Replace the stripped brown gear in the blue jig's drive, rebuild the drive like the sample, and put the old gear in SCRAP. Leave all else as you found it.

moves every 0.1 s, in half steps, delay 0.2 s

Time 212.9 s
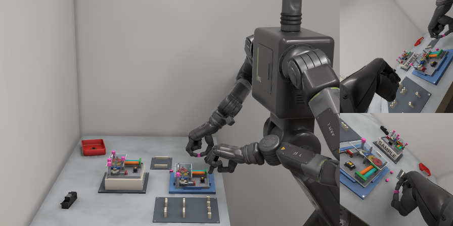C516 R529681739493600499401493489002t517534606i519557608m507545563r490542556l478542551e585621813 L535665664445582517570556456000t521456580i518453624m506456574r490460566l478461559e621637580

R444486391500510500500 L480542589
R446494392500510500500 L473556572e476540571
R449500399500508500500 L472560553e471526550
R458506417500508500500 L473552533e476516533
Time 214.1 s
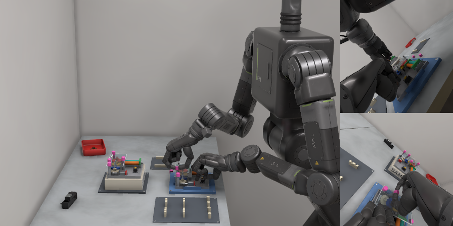C516 R508677698493600500400493503002t518534606i518557608m507545563r490543556l478542551e568655766 L526684695446582517571556456000t521456580i518453624m506456574r490460566l478461559e612655609

hold
hold
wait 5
R497500501507500499500
R498500499521500500500
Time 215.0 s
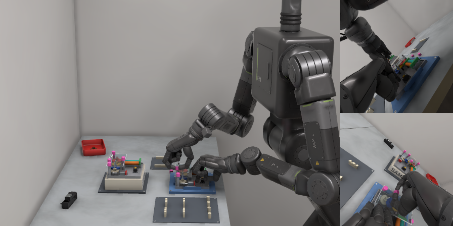C516 R508678699493600500400493503002t518534606i518557608m507545563r490543556l478542551e568654766 L526685695446582517571556456000t521456580i518453624m506456574r490460566l478461559e612655610

R499500497523502499500
R499502497516500499500
R498504499
R498506499
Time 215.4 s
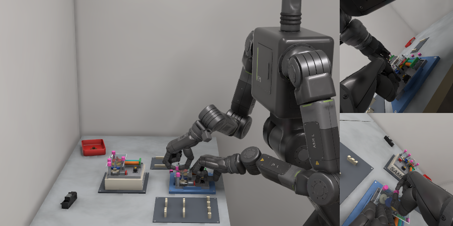C516 R508678699494599511400493503002t518534606i518557608m507545563r490543556l478542551e566655763 L526685695446582517571556456000t521456580i518453624m506456574r490460566l478461559e612655610

R498506499
R498506499
R497508501t500505497i501495497
Rt500500501i500499500
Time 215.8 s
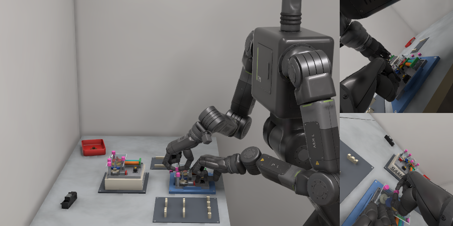C516 R508679699493599512400493502002t518534606i518557608m507545563r490543556l478542551e566655762 L526685695446582517571556456000t521456580i518453624m506456574r490460566l478461559e612655610

Rt500499500i500501500
R500500500t500498500i500502500
Rt500498500i500503500
Rt500497500i500503500
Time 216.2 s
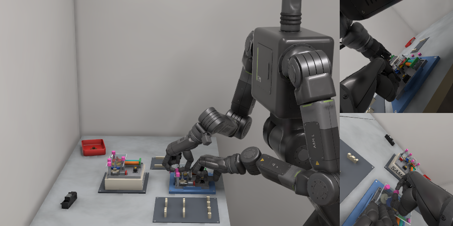C516 R508679699493599513400493502003t518533606i518558608m507545563r490543556l478542551e566655762 L526685695446582517571556456000t521456580i518453624m506456574r490460566l478461559e612655610

Rt500497500i499503500
Rt499499500i499503500m500499504r500499502l500499501
Rm500499506r500498506l501498505
Rr500499504l500499504
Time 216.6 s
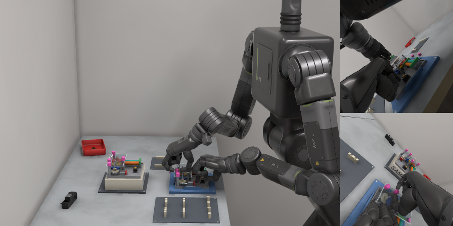C516 R508680699493599513400493502009t518530606i518562608m507545563r490543556l478542551e566655762 L526685695446582517571556456000t521456580i518453624m506456574r490460566l478461559e612655610

Rm499500506r500497504l500499503
Rm499500506r500498504l501498503
Rl501498503
Rm500500502
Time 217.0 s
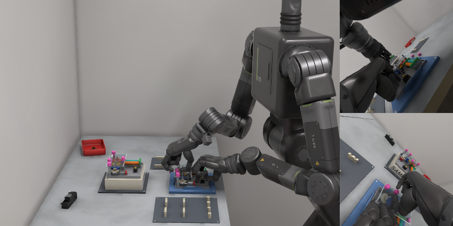C516 R508680699493599513400493502008t518530606i518564608m506544570r490540561l478540555e566655762 L526685695446582517571556456000t521456580i518453624m506456574r490460566l478461559e612655610

Ri500499499m500500501r500500502l500500502
Rt500503500i501496499r500501502l500501502
R498500499t500505500i501494500m500500501
hold
Ri500495500
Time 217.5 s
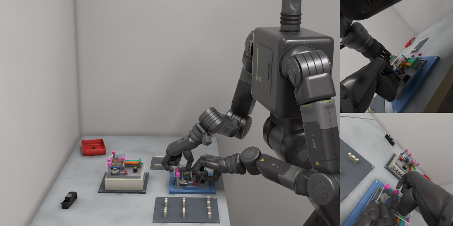C516 R508680699493599513400493502006t518532606i518562608m506544574r490540566l479539559e566655762 L526685695446582517571556456000t521456580i518453624m506456574r490460566l478461559e612655610

Rt500500499i500497498
Rt501506496i502491495m500500498r500500498l500500498
Rt502513492i503487491m500500497r500500497l501500497
Rt502515492i503486491m500500497
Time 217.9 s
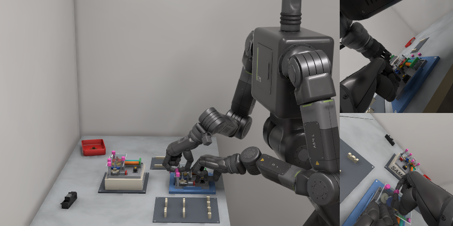C516 R508680699493599513400493502002t517534606i518558608m506544574r490540566l479539560e566655762 L526685695446582517571556456000t521456580i518453624m506456574r490460566l478461559e612655610

Rt501516492i503484491m500500497r500500497l501501497
Rt501512494i503488493m500500497r500500497
Rt500507497i502492496m500500497l500500498
R498502499m500500497r500500497l500500498
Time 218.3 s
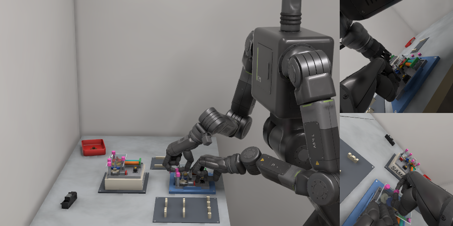C516 R508680699493599513400493502001t518535606i518557608m506544570r490540562l479540556e566655762 L526685695446582517571556456000t521456580i518453624m506456574r490460566l478461559e612655610

R498504499m500500497l500500498
R498506499m500500497r500501497l500501498e495500504
R498510499i501491495m500500497l500501498
R497512501t501509495i501490494
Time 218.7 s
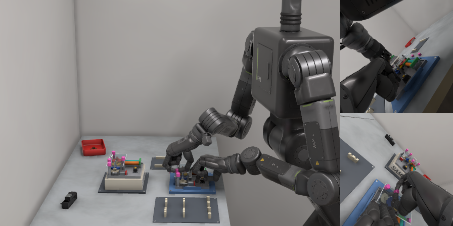C516 R508680699493599513400493502001t518535606i519557608m506544567r490540559l479540554e566655762 L526685695446582517571556456000t521456580i518453624m506456574r490460566l478461559e612655610

R498514499t501511494i501489493m500501498r499501498l500501499
R500514500t502513494i502487493l500501499
R500512500t502513494i503487493r499501499
Rt502515494i503485492r500502499
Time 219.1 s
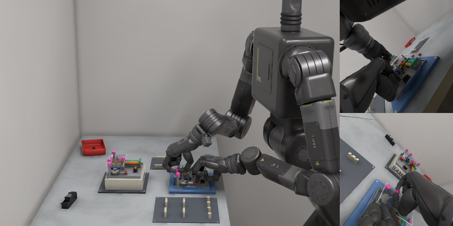C516 R508681699493599512400492502000t517535604i519557607m506544563r490541557l478541552e565655763 L526685695446582517571556456000t521456580i518453624m506456574r490460566l478461559e612655610

R500512500501502498500
hold
Rt502514494
R500506500
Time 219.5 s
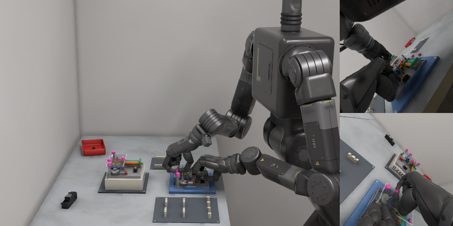C516 R508681699492599512400492503000t517536604i519557607m506545563r490543556l478542551e566655763 L526685695446582517571556456000t521456580i518453624m506456574r490460566l478461559e612655610

R500498500
R500494500t501507497i501492496
Rt500500499i500500499
Rt500499499i500501499
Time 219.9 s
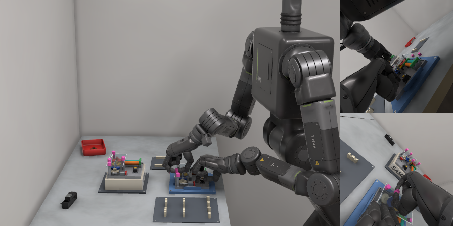C516 R508680699493599512400493503000t518536605i519557608m506545563r490543556l478542551e566655763 L526685695446582517571556456000t521456580i518453624m506456574r490460566l478461559e612655610

Rt500498499i500501499
Rt500497500i500501499
Rt500497500i500502499
Ri500502500
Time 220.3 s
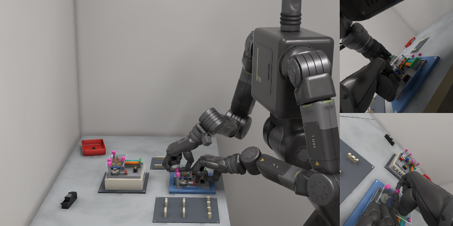C516 R508680699493599512400493503003t518534604i518559607m506545563r490543556l478542551e566655762 L526685695446582517571556456000t521456580i518453624m506456574r490460566l478461559e612655610

Ri500503500m500500501r500499501l500500501
Rt500500501i500502501m500499505r500498504l500498504
Rt500500502m500498507r500499503l500499503
R497496501i499501501m500499507r500498506l501498505
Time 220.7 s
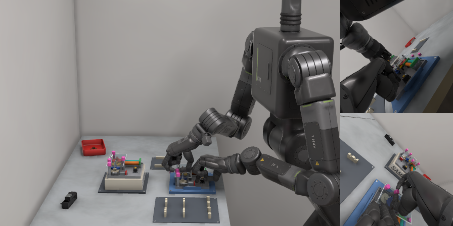C516 R508680699493599512400493503007t518531604i518561607m506545563r490543556l478542551e566655762 L526685695446582517571556456000t521456580i518453624m506456574r490460566l478461559e612655610

R497490501m500500506r500499504l500500503
R497484501496500498500m500501504l500500503
R497482501489500494500m500500502r500500502l500500502
R499484502484500492500t500505500i501495500m500500502r500500503l501499503
